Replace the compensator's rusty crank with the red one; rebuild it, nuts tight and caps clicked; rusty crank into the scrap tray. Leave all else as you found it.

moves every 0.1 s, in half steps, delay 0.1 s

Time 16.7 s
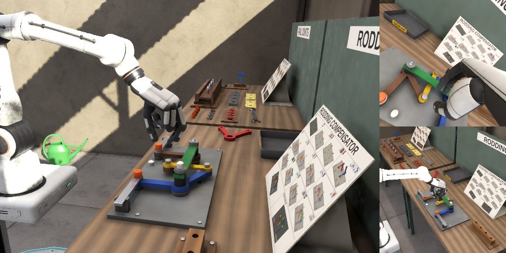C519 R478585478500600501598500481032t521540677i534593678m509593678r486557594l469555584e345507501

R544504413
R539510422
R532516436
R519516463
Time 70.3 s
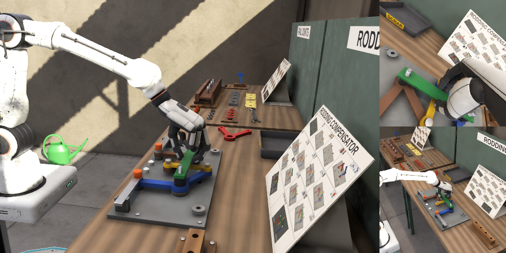C519 R496601483500600500598500481025t521545676i533591677m508591677r486557586l470557578e365509498

Rt503531489i498483495m499484494r500501496l500501497
Rt503529489i498484495m499485494r500501497l500501497
Rt503528490i498485495m499486494r499501497l500501497
R498490501t503527491i498486496m500487495r499502498
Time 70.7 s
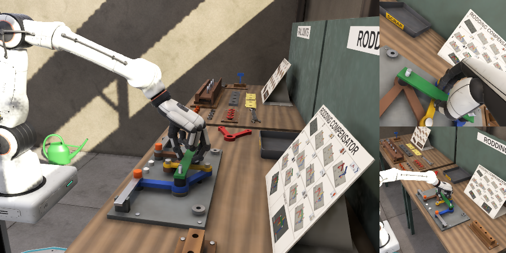C519 R496601483500600500598500481026t521544676i533591678m509591677r486559582l469559574e365509498

R498480501
R500470500i498485496m499486495r500502499
R499462498
R499458498
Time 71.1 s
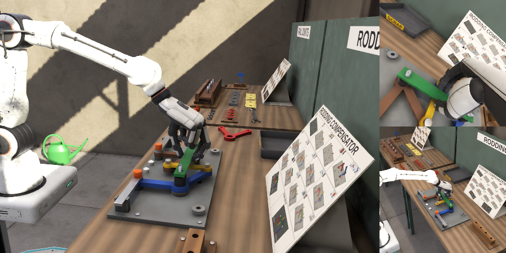C519 R496599483500600500598500481026t522544676i533591678m509592678r486560580l469560572e364509498

R499458498t502526492i498486496m500487495
R499462498
R497464500t502525492i498488496m499488495
R497474500t502524492m499489495
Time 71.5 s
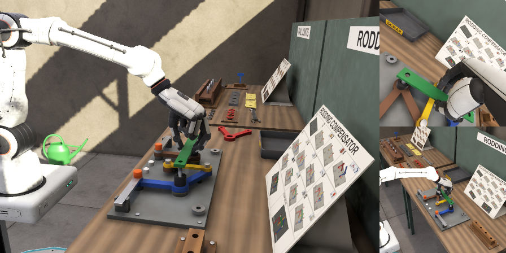C519 R496592483500600500598500481026t522544676i533591678m509591678r486561579l469559572e362508498

Rt502522493
Ri499488497
Rt502524492i499488496
R497494497
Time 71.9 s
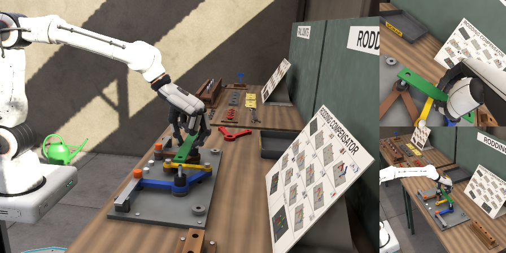C519 R496589483500600500598500481026t522544676i533591678m509591677r486561579l469559572e362508498

R497492490499508498500
R496490480499518498500
R495490470499526498500t503526491i498487496m499487495
R495492463500534497500
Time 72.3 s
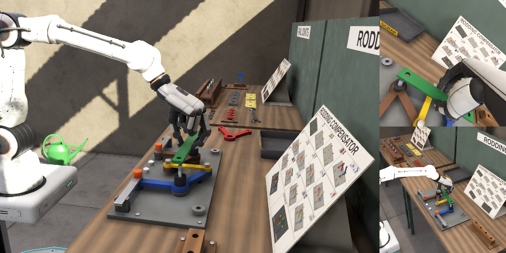C519 R496589480501600500596499472026t521544676i534591678m509591678r486561579l469559572e361508498

R493494458500538497500
R493494458499538498500
R493494458499536498500t502527491i498486496
R493494458499538498500
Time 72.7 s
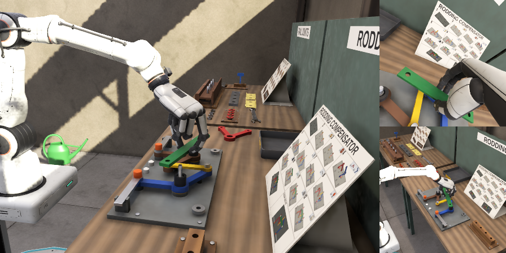C519 R495588472503600501586498449026t522544676i533591678m508591678r486561579l469559572e362508498

R493494458499538498500
R495496460499536498500
R493496458498536501500
R493496458500538500500
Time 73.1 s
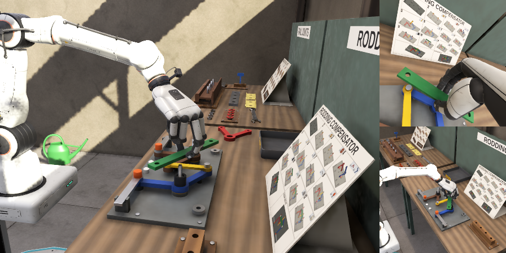C519 R495588462505600500566497425026t521544676i533591678m508591678r486561579l469559572e366509497

R493494458499538498500t503526492
R493496458499538498500
R493496458500538500500
R493496458500536500500
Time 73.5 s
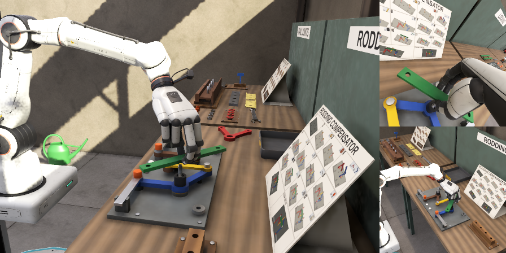C519 R494588454506600500545497411026t521544676i533591678m508591678r486561579l469559572e370510497

R493494458500536500500t502525492i499487496m500488495
R493494458502538499500
R493496458502538499500
R493498458502536499500t502524492
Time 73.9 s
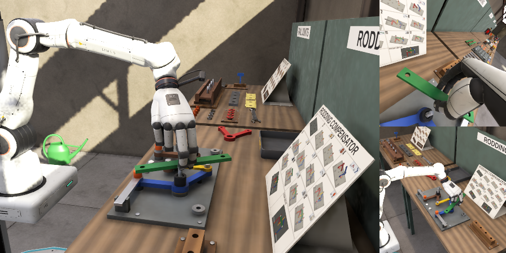C519 R493588445507600499518498402026t521544676i534591678m509591678r486561579l469559572e377512495

R495502460502536499500
R493512461502536499500t502523492i498488496
R494542468500528500500
R496572480500520500500
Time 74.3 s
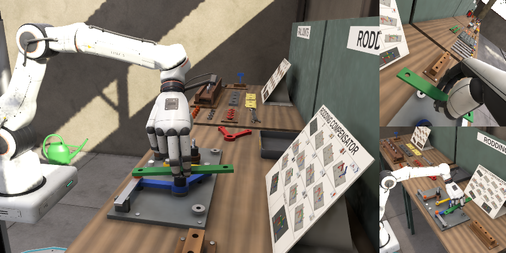C519 R492590436508600499490500401026t521544676i534591678m509591678r486561579l469559572e385516492

R498586491t502526492i498487496
R497580497t503528491i498486496m499487495
R496558501m499486494
R496534501
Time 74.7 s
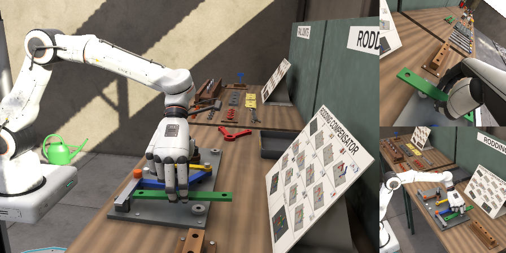C519 R492610433508600499481500402026t521544676i534591678m509591678r486561579l469559572e391520490

R498512501t503527491
hold
hold
hold
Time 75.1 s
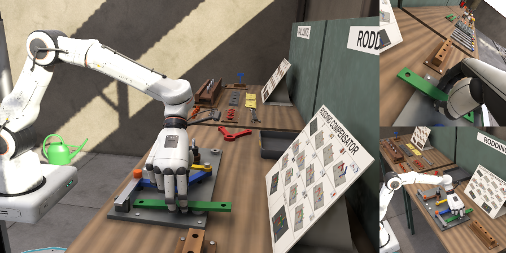C519 R492613433508600498481500402026t521544676i534591678m509591677r486561579l469559572e392520489

R497498500t501514496i499493498m500493497
Rt499500500i500499500m500499500
R498496501t500499500i500501500m500501500
Rt500499500i500502500m500502500
Rt500499500i500502500m500502500
R497496500t500498500i500503500m500502500
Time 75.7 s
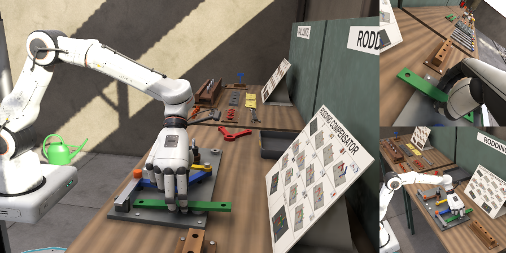C519 R492613433508600498481500402031t521541676i534593678m509593678r486561579l469559572e392520489

R497486500t500492500i500507500m500507500r500498505l501498505
R497472500i500506500m500506500l500498505
R497452500m500504500r500496506l501497508
R497436500r500498507l500499505
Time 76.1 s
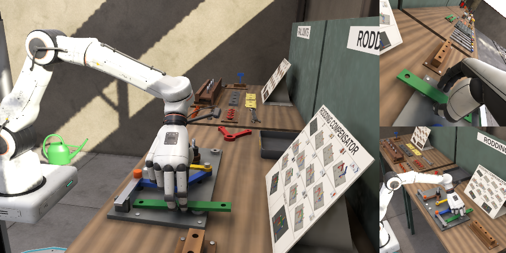C519 R492609433508600498481500402045t521534676i534600678m509600678r486559584l469557576e390519490

R500430500r500499506l500500504
R500434503500498500500r500501505l500500502
R501442526498486501500r500500503l501500502
R504448551497472503500r500500503l501500502
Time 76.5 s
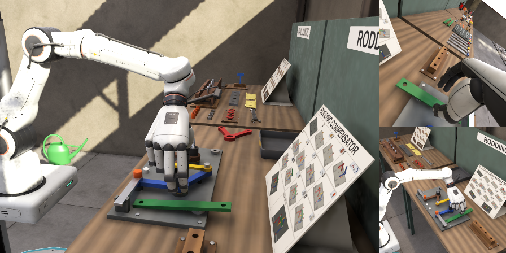C519 R492596433509600499482500402046t521533676i534600678m509600678r486557591l469557581e388518490

R508464577497456503500l501500502
R510486589498448504500l500499502
R509496594498446504500
R512498597498444501500
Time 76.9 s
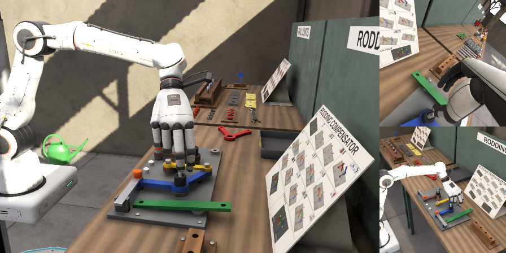C519 R494588451506600498517497401046t521533676i534600678m509600678r486557594l469556584e377512497

R510498599500442500500l501500500
R509498597500442503500
R509498594500444503500
R511500596501444502500
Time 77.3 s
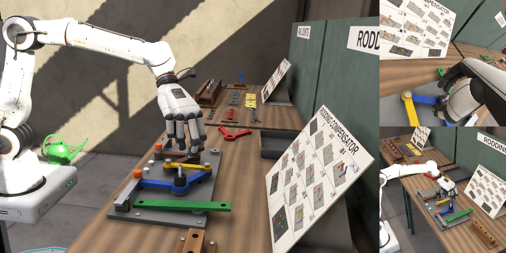C519 R496588470504600498552496415046t521533676i534600678m509600678r486557594l470556584e370510499

R511500596503444500500
R511498596503446500500
R511498596503444503500
R510504592503446503500
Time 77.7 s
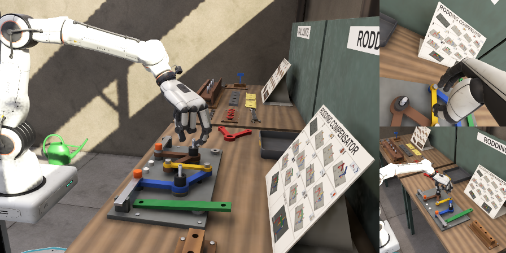C519 R499588494502600498586497449046t521533676i534600678m509600678r486557594l470556584e365509501

R509518582504452502500
R507536567504460499500
R504548539504476499500
R499546511
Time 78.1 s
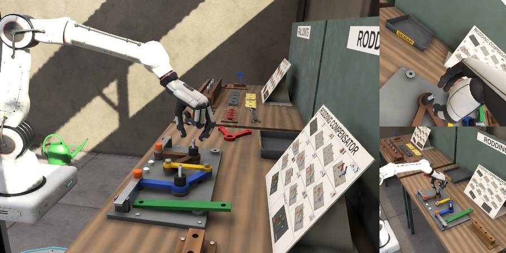C519 R501592509500600498597499478046t521533676i534600678m509600678r486557594l470556584e367509502

R499530498
hold
hold
hold
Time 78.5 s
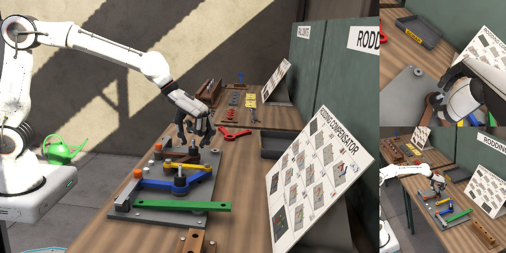C519 R501599511501600500598499481046t521533676i534600678m509600678r486557594l470556584e368510502

R497516497t500504500i500495500m500495500
R497530497
R499528498t500504500i500495500m500495500
R497514500t500504500i500495500m500495500
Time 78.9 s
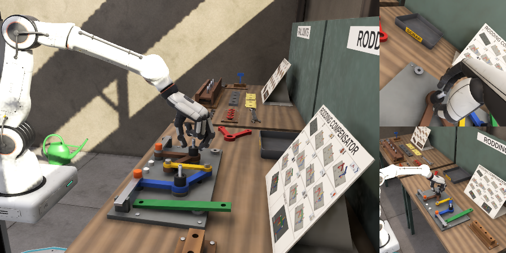C519 R501603511501600500598499481038t521537676i534596678m509596678r486557594l470556584e369510502

R497504500i500495500m500495500
Rt500503500i500495500m500495500
Rt500504500i500495500m500495500
Rt500499500i500498500m500499500
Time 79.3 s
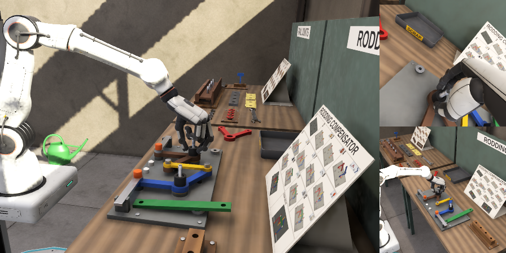C519 R501604511501600500598499481029t521540677i534590678m509590678r486557594l470556584e369510502

Rt501506499i499497499m500497499r500500499l500500499
Rt501513497i499494498m500494497r500500496l500500496
Rt502519495i499491497m500491496l501500496
R497496500r500500496l501501496
R497484500t501518495i498490497m499490496r500500496l501501496
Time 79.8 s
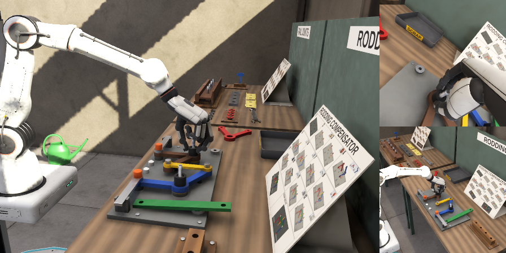C519 R501605511501600500598499481026t522542676i534589678m509590678r486557590l470556581e369510502

R499470498r500500496
R499458498r500501496l500501497
R497452500r499501496l500501497
R497448500
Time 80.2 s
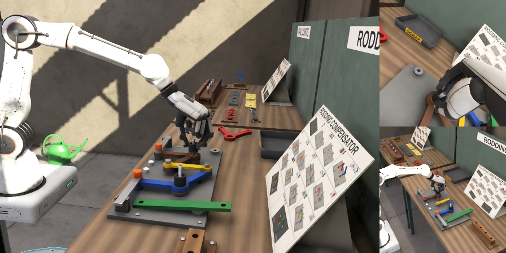C519 R501600511501600500598499481026t521542676i533589678m508589678r486557586l470557577e368510502

R499448498r499501496l500501497
R499450498
R495452494
R480460470r500502498l500501499
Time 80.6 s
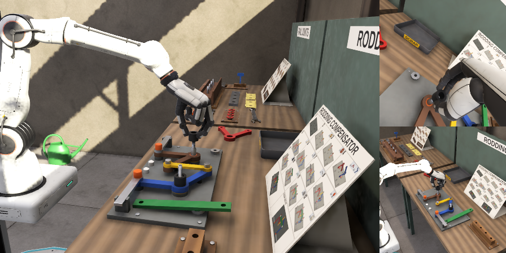C519 R501589511501600500598499481026t521542676i533589678m508589678r486558581l469558573e366509502

R465468443
R451480424
R446492418r500502499
R444498416
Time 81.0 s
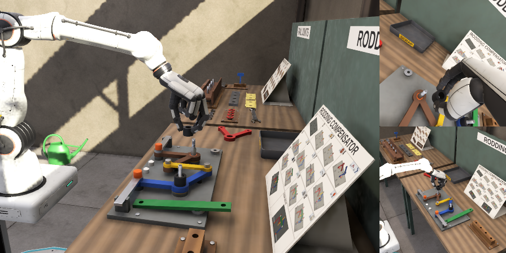C519 R495583500501600500598499481026t521542676i533589678m508589678r486560580l469559572e358508500

R446502415
R451518421
R455538431
R467562452
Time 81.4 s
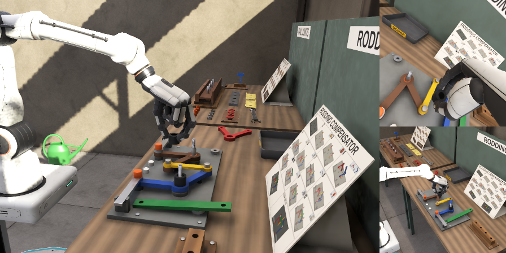C519 R482586480501600500598499481026t521542676i533589678m508589678r486561579l469560572e348507500

R484578475
R494592490
R497592497
R498570501
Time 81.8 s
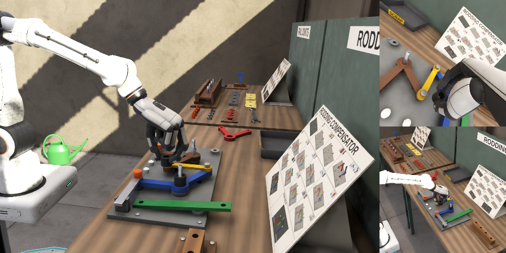C519 R479604475501600500598500481026t521542676i533589678m508589678r486561579l469560572e352507499

R498540501
R498516501
hold
hold
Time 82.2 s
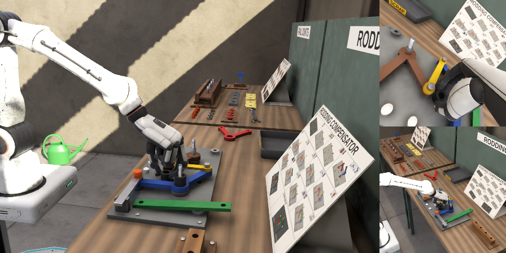C519 R479612475501600500598499481026t521542676i533589678m508589678r486561579l469560572e354507498

hold
Rt501514497i499493498m500493498
Rt500505499i500498499m500498499
R499496498t500499500i500501500m500501500
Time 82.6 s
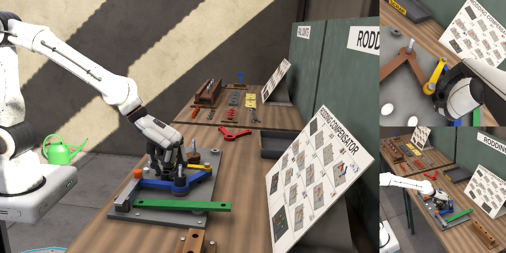C519 R479612475501600500598499481027t521541676i533589678m508589678r486561579l469560572e354507499

R499494498t500499500i500501500m500501500
R500480500t500498500i500502500m500502500
R500462500t500498500i500502500m500502500
R497440500t500497500i500504500m500504500
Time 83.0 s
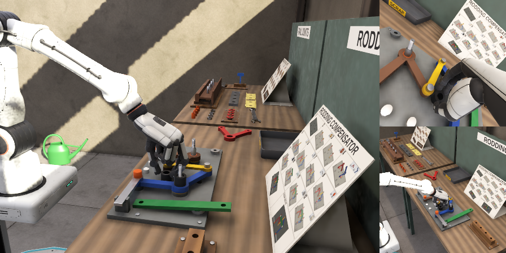C519 R479608475501600500598499481032t521539677i534592678m508592678r486561579l469560572e352507499

R497430505t500498500i500504500m500504500r500499502l500500503
R490442537r500497509l501497507
R481468574r500498506l501498505
R475486597r500498509l501497507
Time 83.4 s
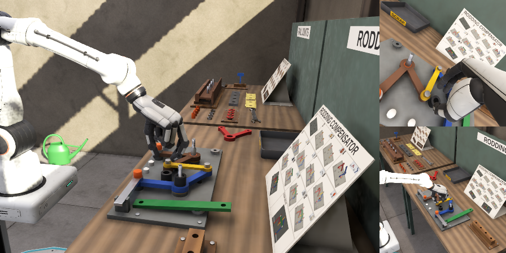C519 R477596483501600500598499481038t521537677i534596678m508596678r486559586l469557578e345507501

R474496606r500499507l501499506
R474500609l501498504
R474502606l501500502
R477508593r500500501l500500501
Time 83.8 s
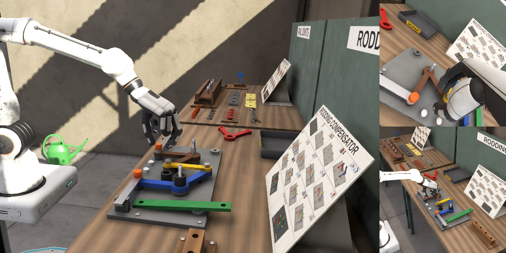C519 R472596504501600499598499480038t521537677i534596678m508596678r486557593l470555584e339507500

R481514574
R489512543
R498506513
Rr500500501
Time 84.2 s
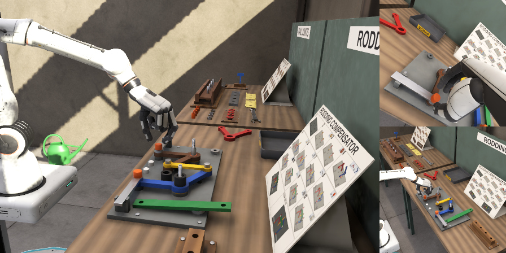C519 R469598517501600499598499481038t521537677i534596678m508596678r486557593l469556584e338508498

R499500498
hold
hold
R499516498t500503500i500498500m500497500
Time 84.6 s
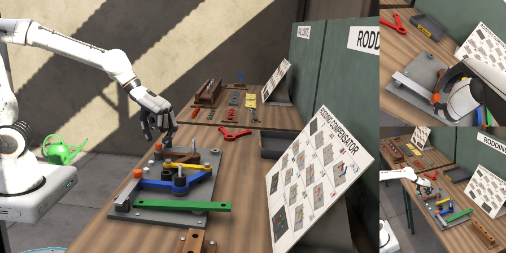C519 R469598517501600500598499481038t521537677i534596678m508596678r486557594l469556584e338508498

R499530498t500505500i500495500m500495500
R499528498m500495500
R499514498t500505500i500495500m501494500
R499504498t500504500i500495500m501495500
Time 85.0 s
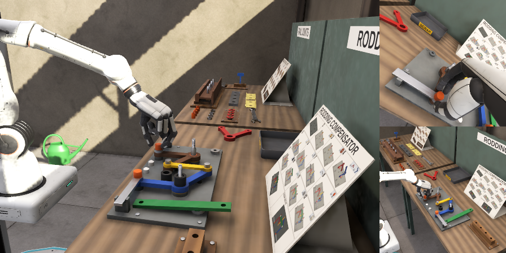C519 R469604517501600500598499481028t521541677i534591678m508591678r486557594l469556584e339507499

Rt500504500i500495500m500494500
Rt500504500i500495500m500494500
Rt500504500i500495500m500499499
R499500498t500501500i500500499
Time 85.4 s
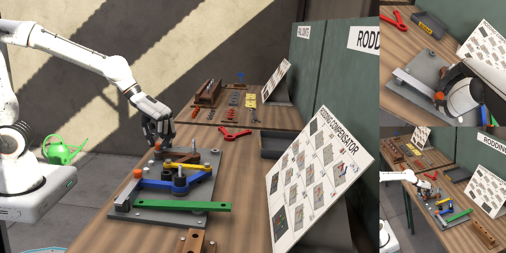C519 R469604517501600500598499481019t521546677i534586678m509586679r486557594l469556584e339507499

Rt501507498i499497499m499495498r500500499l501500499
Rt501512496i499494498m499492497r500500496l501501496
R499496498t501512496i499493498m499491497
R499486498i499493498r500500496l501501496
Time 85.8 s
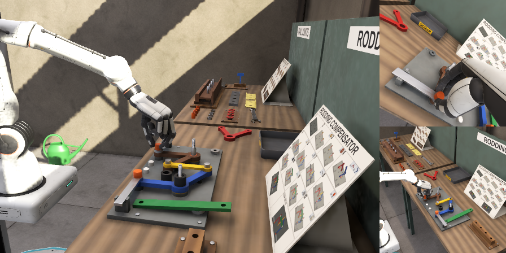C519 R469604517501600500598499481016t522548676i534585678m508585678r486557591l470556581e340507499

R500472500t500512497r500500496l501501497
R500462500t501514496i498493498r500500496l501501497
R499460498t500512497i499494498m500494498r499501496l500501497
R499458498t500513496m500493498r499501496l500500497
